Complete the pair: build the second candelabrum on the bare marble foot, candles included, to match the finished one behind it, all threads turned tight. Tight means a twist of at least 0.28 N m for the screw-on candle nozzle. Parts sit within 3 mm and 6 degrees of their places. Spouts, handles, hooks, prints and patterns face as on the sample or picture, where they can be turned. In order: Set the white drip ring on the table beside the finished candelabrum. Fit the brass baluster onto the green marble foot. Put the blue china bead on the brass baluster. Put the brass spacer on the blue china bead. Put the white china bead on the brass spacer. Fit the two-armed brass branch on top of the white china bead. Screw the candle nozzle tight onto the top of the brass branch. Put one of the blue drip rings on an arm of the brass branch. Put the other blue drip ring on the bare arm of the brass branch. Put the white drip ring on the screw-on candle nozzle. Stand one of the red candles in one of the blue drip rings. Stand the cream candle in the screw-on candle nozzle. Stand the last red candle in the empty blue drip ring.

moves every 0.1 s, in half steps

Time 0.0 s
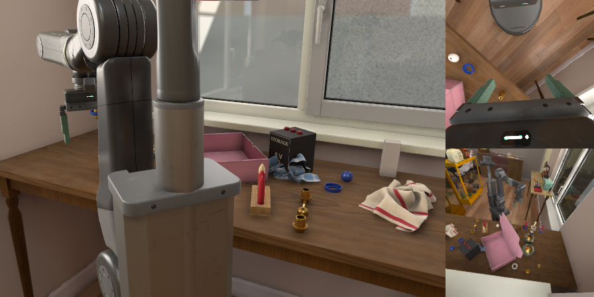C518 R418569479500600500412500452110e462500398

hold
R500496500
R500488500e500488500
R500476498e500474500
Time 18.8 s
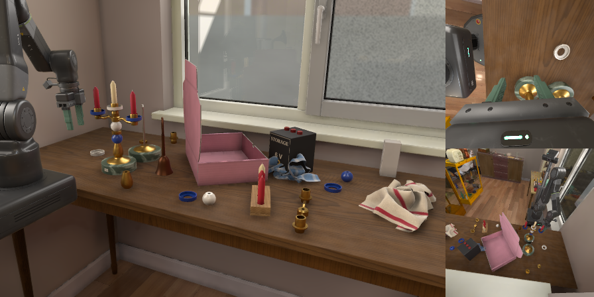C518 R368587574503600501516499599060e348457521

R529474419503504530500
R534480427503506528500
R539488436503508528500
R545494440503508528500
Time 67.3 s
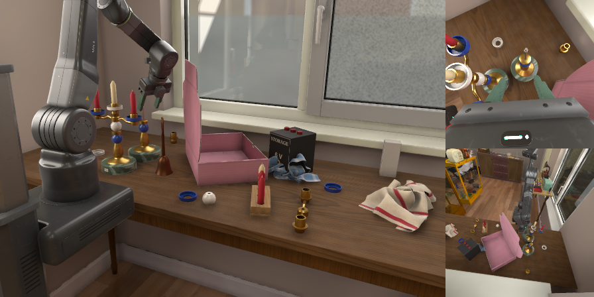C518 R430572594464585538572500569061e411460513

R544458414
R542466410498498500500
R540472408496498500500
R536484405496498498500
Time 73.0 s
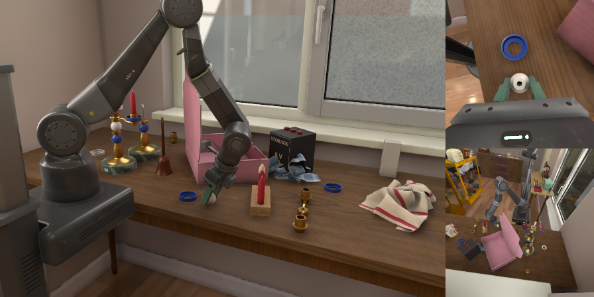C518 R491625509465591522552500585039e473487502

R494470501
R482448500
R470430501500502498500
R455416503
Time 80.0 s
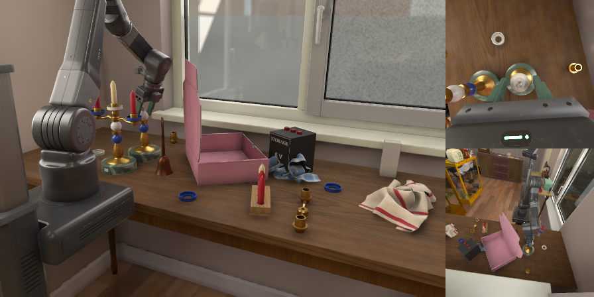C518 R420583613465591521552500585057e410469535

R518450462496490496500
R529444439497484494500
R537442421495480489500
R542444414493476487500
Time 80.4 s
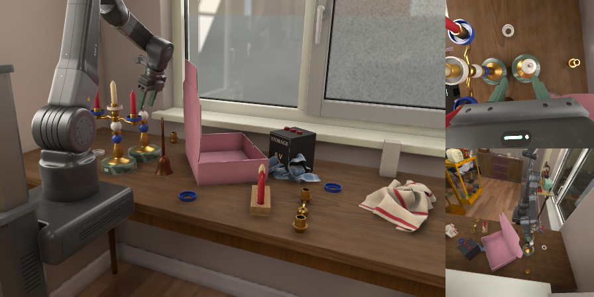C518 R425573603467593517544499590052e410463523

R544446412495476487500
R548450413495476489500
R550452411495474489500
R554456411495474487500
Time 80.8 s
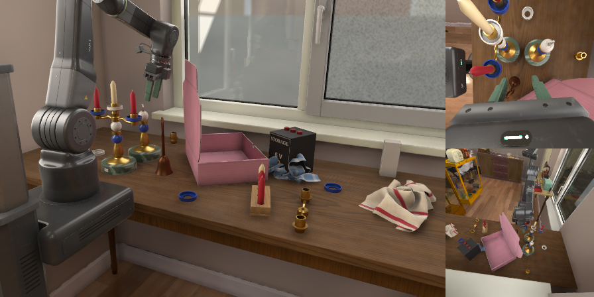C518 R437560582474596507524499597052e408459508

R556458412497474488500
R556460413497474490500
R558460414497472490500
R560462414499472488500
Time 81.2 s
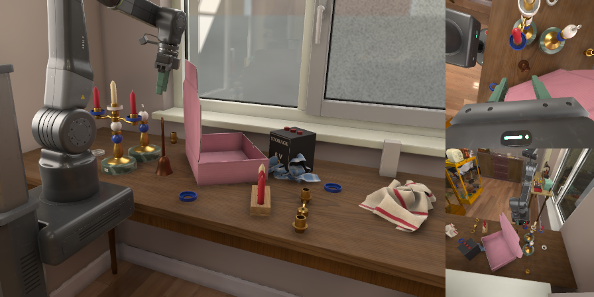C518 R449551563482598501504499600052e406456496

R562466414499474488500
R564468412499472490500
R566472415499472490500
R567476417499472490500
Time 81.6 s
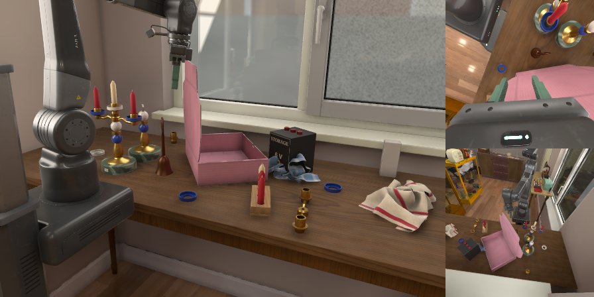C518 R464544544490599499483499599052e402455488

R571482419501472490500
R577490422501472490500
R581500424501472492500
R584514431501472494500
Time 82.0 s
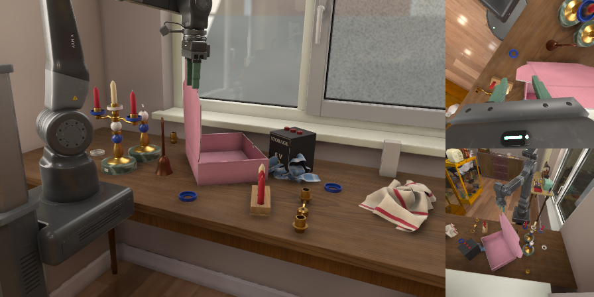C518 R480542526496600499463499593052e404455487

R587526437501472494500
R586542447500474496500
R585556457500474498500
R584564463500474498500
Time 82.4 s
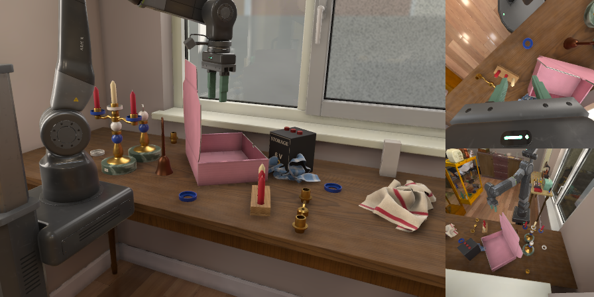C518 R499550514498600500445499583052e417457492

R580568466500474498500
R578572468500474496500
R576574470500474498500
R575574472500474498500
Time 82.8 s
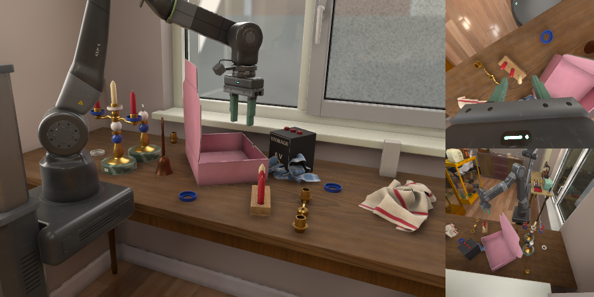C518 R517566507499600500429499571052e437463496

R575576474500476498500
R573578474500476498500
R573578474500474498500
R573578476500474498500
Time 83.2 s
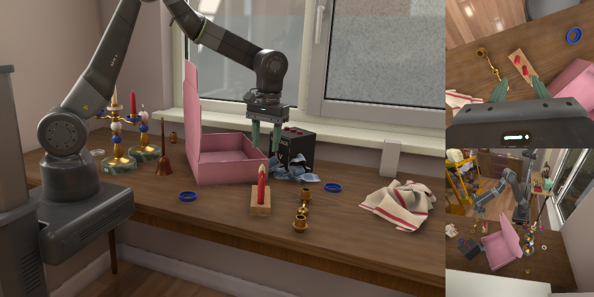C518 R534583501499600500417499555052e457473498

R571578476500476498500
R571578476500476498500
R571576476500476498500
R565572479500476498500
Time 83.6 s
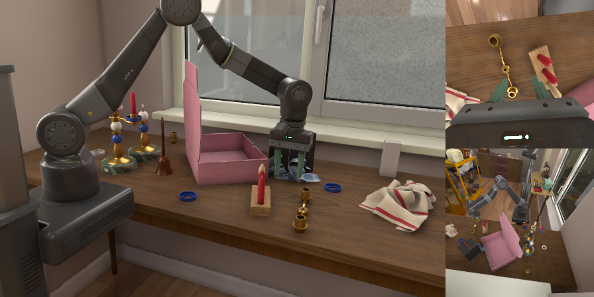C518 R550600496499600500408499539052e475488498

R556564480500480498500
R540546486500486498500
R523528490500490498500
R511512495
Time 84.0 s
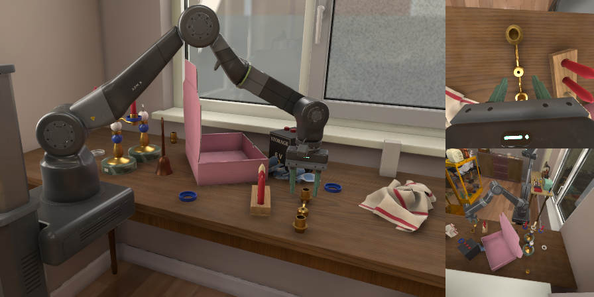C518 R560611493500600500404500527052e484499497

hold
hold
hold
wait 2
R496496502
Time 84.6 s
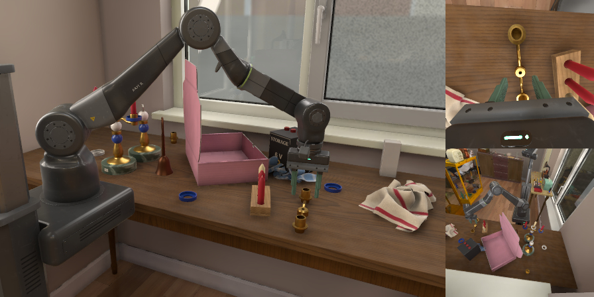C518 R561612493500600500404500527052e485499497

hold
hold
hold
R496508500
R496520500
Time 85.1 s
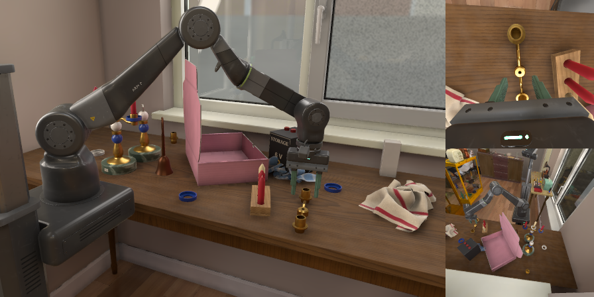C518 R560612493500600500404500527052e485499497

R496538500
R498550500
R498546500
R498538500
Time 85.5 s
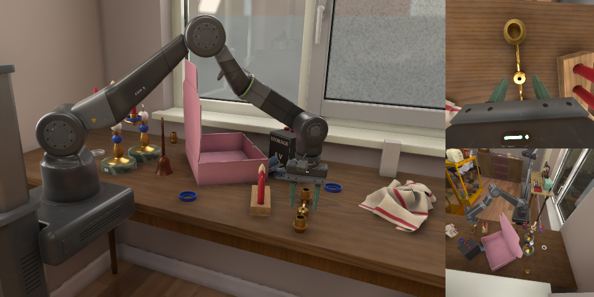C518 R560621493500600500404500527052e488505498

R496528500500500500500
R496518500
R498506500
hold
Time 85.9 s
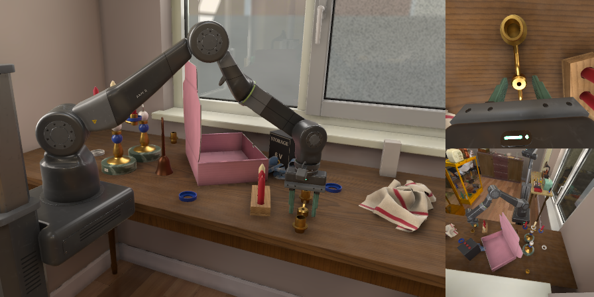C518 R560627493500600500404500527052e490507498

R498498498500500500460
R498500498500500500460
R498500500500500500460
hold
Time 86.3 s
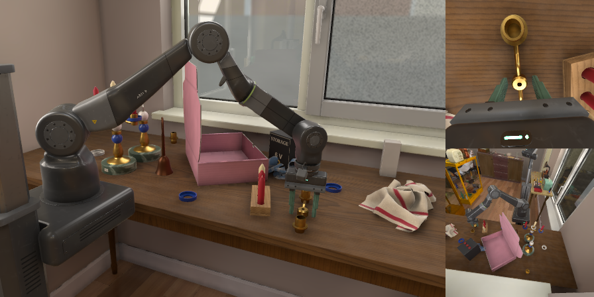C518 R560627493500600500404500527052e490508498

hold
hold
R498498500500500500465
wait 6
R498486498
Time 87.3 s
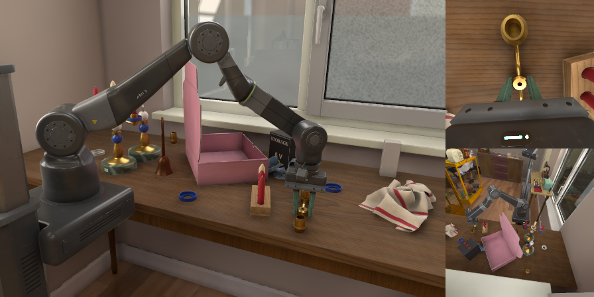C518 R560627493500600500404500527031e490508498

R496470500
R485450508500498500500
R474434517500494500500
R463420526498492500500
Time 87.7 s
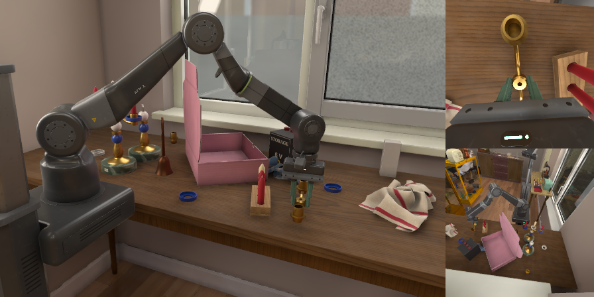C518 R558618495499600500403499525031e485501499

R454412533498490500500
R448410537498488500500
R448410537498488500500
R448410537500488500500
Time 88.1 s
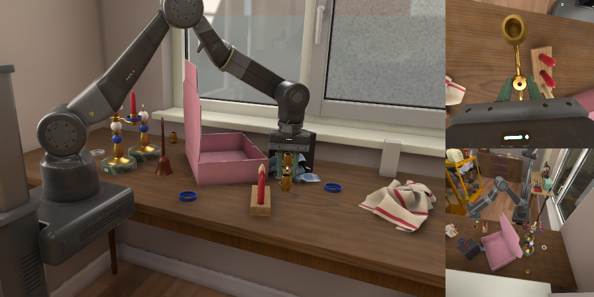C518 R548601502500600498402500518031e471486502

R448412537500488502500
R448412537498488502500
R448412539498488500500
R447412541500490500500
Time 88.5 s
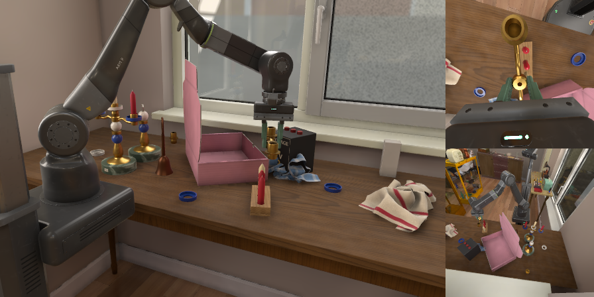C518 R536580511500600497400500507031e456474503

R445414540500490502500
R445414540498490502500
R445414542498490500500
R445416542500490500500
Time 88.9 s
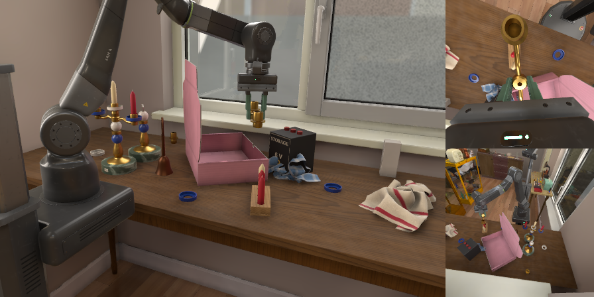C518 R524561520500600496400500500031e441466503

R443416542500490500500
R443418542500490500500
R443418544500490500500
R443420546498490500500
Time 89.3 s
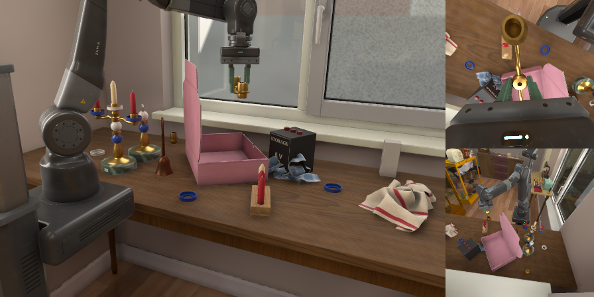C518 R511543530501600496400500492031e427461501

R441422546498490500500
R437426547500490500500
R432432551500490502500
R426440554500488502500
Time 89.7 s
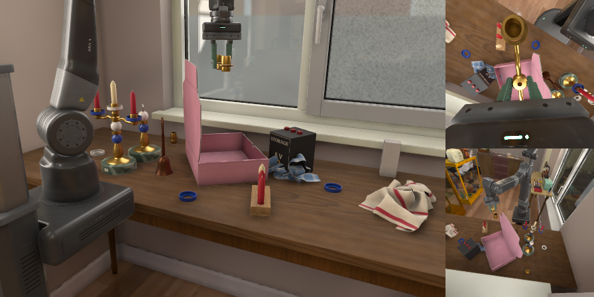C518 R497527540501600494401500484031e417458499

R422450556500486500500
R417464557500484500500
R413480559500482500500
R413498561500480500500
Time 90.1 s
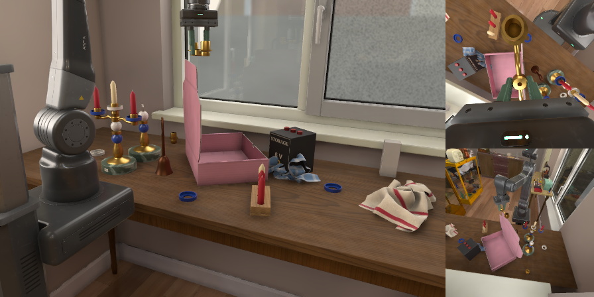C518 R479519553502600494404500472031e408456496

R415516561500478500500
R419530562502476502500
R423540562502472502500
R427548562502470500500
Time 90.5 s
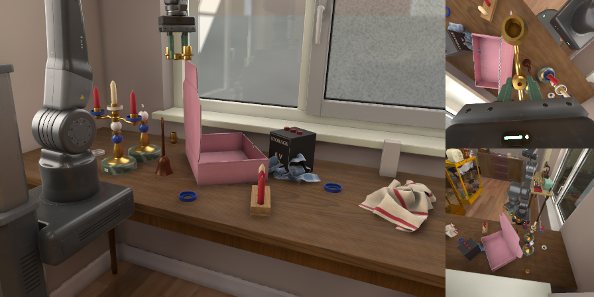C518 R461526566503600494411500454031e405456496

R431552563502468500500
R433554563502468502500
R433558563504468502500
R435560563504466502500
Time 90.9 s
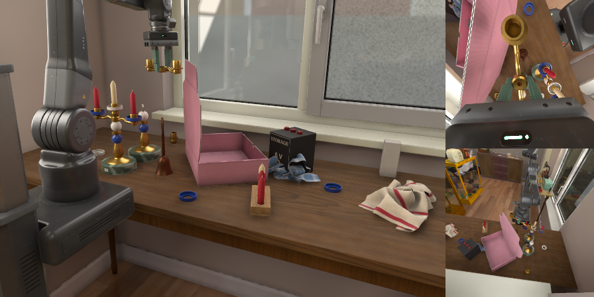C518 R446538580503600496425500434031e404457502

R437560562502466502500
R437562562502466502500
R437562562504466504500
R439564562504466504500
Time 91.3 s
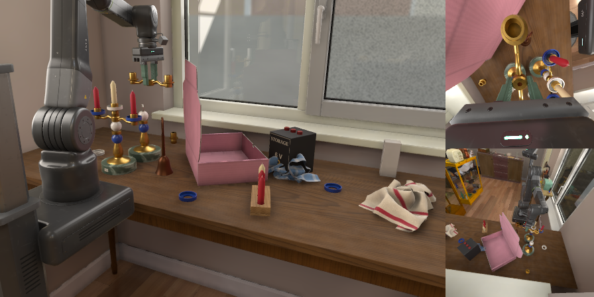C518 R432552594502600498445500417031e403459513

R441564560502466502500
R446560556502468502500
R450552549502472502500
R466538535502480502500
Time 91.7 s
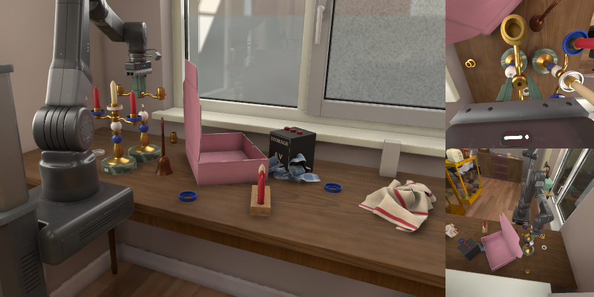C518 R419565606501600499466499406031e400464526

R480522522502488502500
R491508507
R498500500
hold
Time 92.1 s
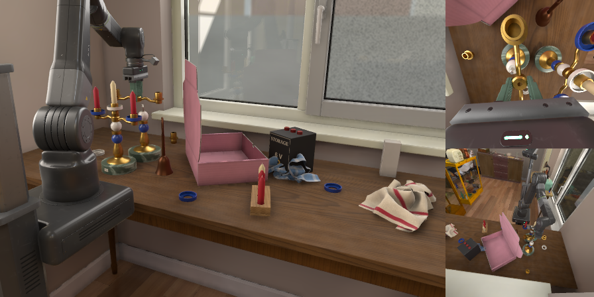C518 R416568609500600500472500404031e399466529

hold
hold
hold
R502498496
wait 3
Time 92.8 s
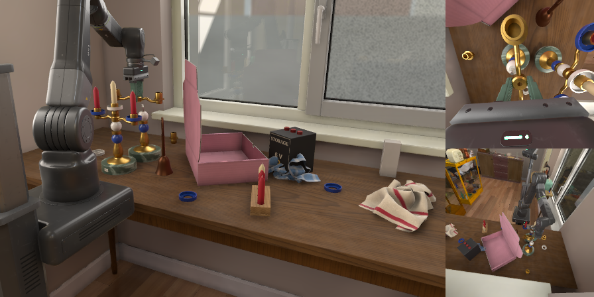C518 R417569609500600500471500404031e399466529

R504496500500498500500
R510498505
R513500507
R513500509
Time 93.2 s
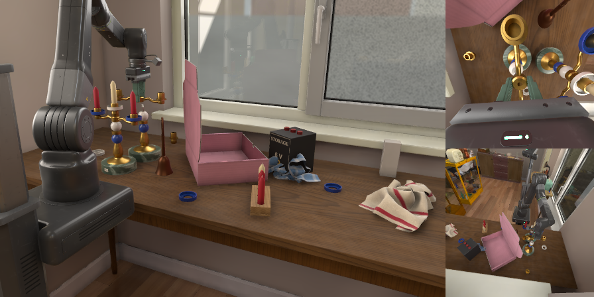C518 R419569611500600500472500404031e400466531

R511502507
R510504505
R506504503
R502502500
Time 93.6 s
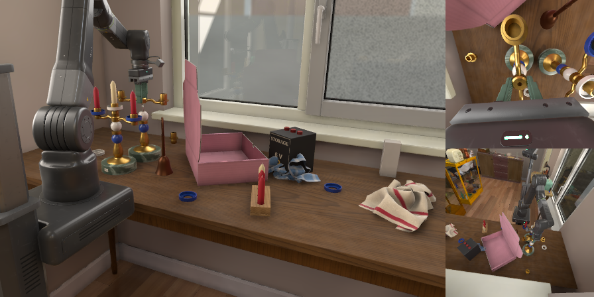C518 R420570612500600500472500404031e401468533

R500504498
R500506498
R500506498
R500506498
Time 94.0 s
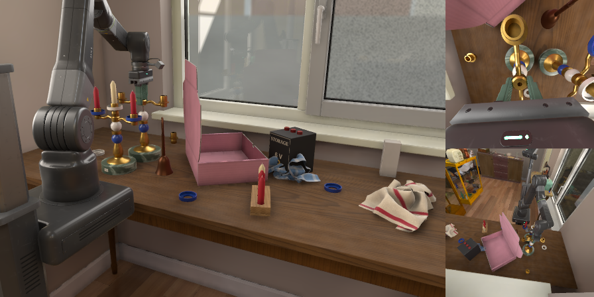C518 R420572613500600500472500404031e401468534

R500510498
R500512496
R500516496
R500520498
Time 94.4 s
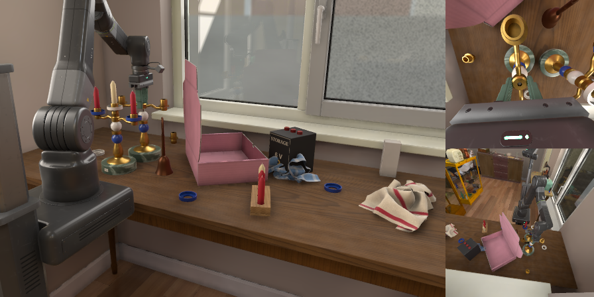C518 R420576612500600500472500404031e401469536

R500516498
R500512498502500500518
hold
R500500496
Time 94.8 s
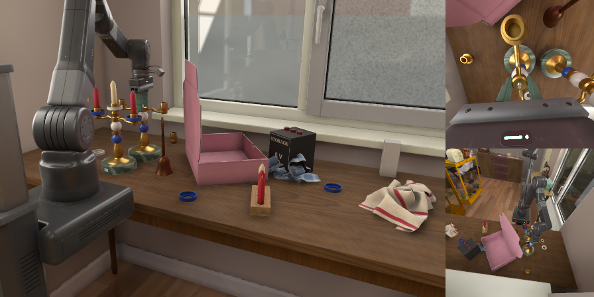C518 R420579613500600500472500404031e401470537

R500500498
hold
hold
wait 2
R500486498
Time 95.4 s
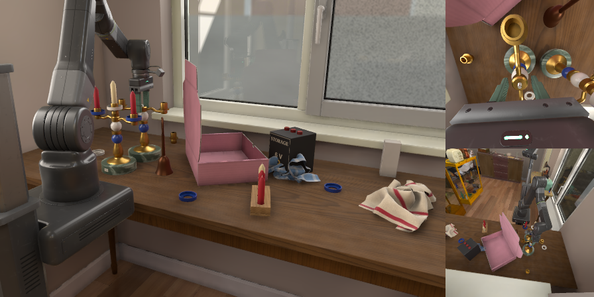C518 R420579613500600500472500404049e401470537

R500472500500498500494
R505460511500494500500
R511454529500488500500
R520456556500478500500
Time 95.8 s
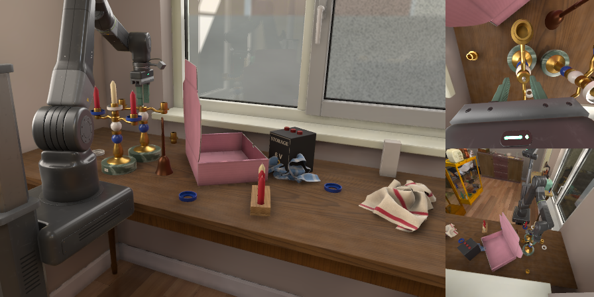C518 R422571616500600500477500403043e401469537

R526462577500468500500
R529474582500464500500
R528486577500464500500
R529506569500464500500
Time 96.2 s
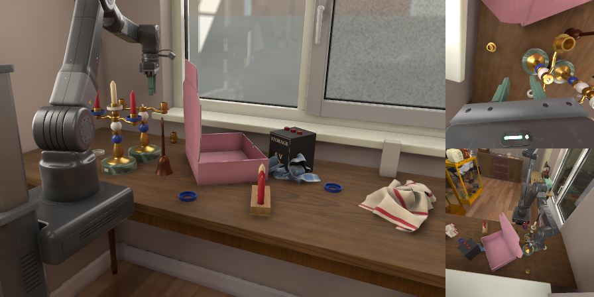C518 R427565634500600499503499400043e404478549

R528526561502466500500
R528550553502466500500
R527568547502464498500
R528580543502464498500
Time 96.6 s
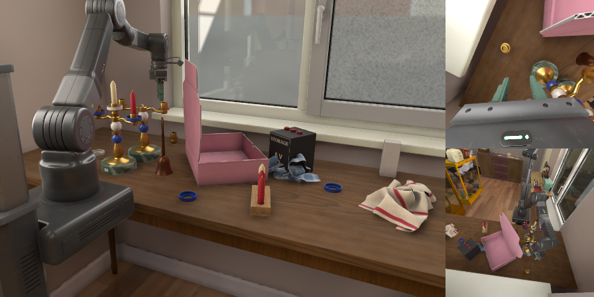C518 R433574646500600500527500404043e408490562

R526584541502464500500
R528586541502464500500
R528586539500466500500
R524580537500468500500
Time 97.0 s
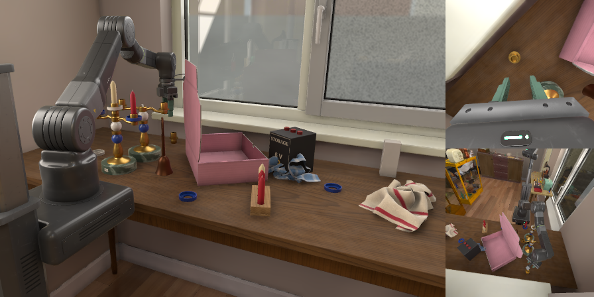C518 R440596657500600499555500417043e411506574

R521570532502472500500
R516548522502480500500
R511528513502488500500
R506510505502494498500
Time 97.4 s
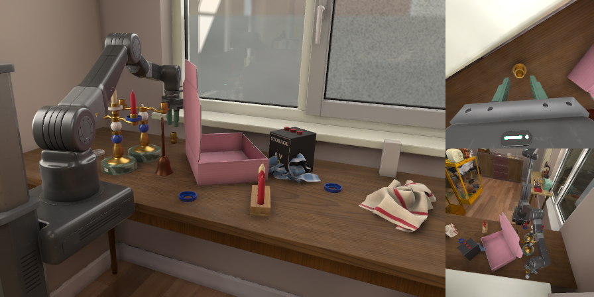C518 R443607663499600500568500427043e414518580

hold
R498496498500500500500
hold
hold
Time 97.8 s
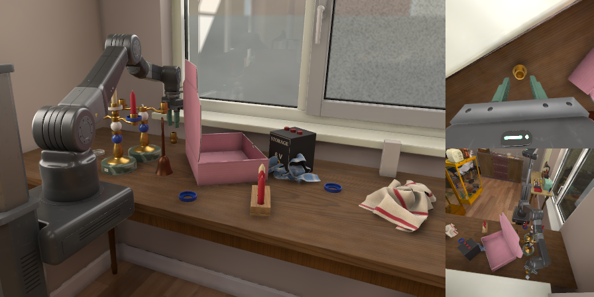C518 R443608663500600500569500428043e414518580

R500512498
R500526498
R500540498
R500546496
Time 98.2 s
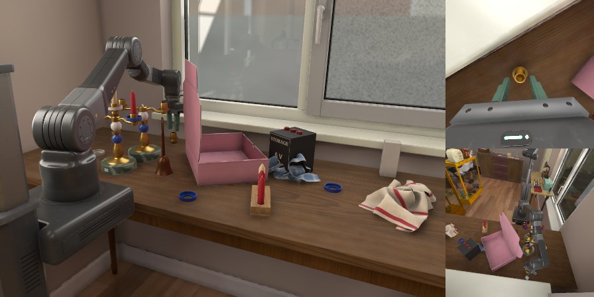C518 R443613663500600500569500428043e414521582

R500538496
R500524496
R500512496
hold
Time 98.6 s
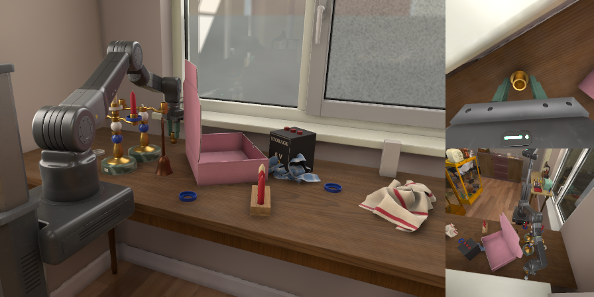C518 R443620663500600500569500428043e414524583

hold
R500498498500500500460
R500498498500500500460
R500498498502500500460
R500498498502500500468
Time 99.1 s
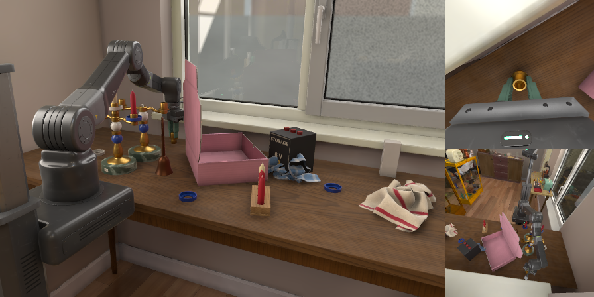C518 R443620663500600500569500428027e414523583

hold
hold
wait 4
R500486498
R498470496
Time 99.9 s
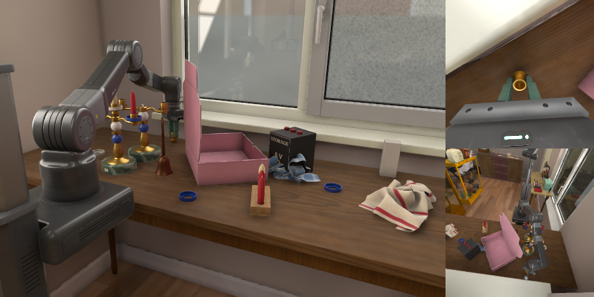C518 R443618663500600500569500428027e414523582

R492448483500498500500
R482432466500496500500
R473420451500492500500
R470418440500490500500
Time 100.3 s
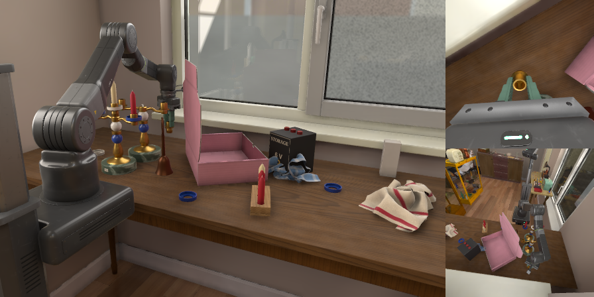C518 R439603655500600501572501431027e412509576

R469418436498490500500
R467418436498490500500
R464418438500490500500
R467418436500490500500
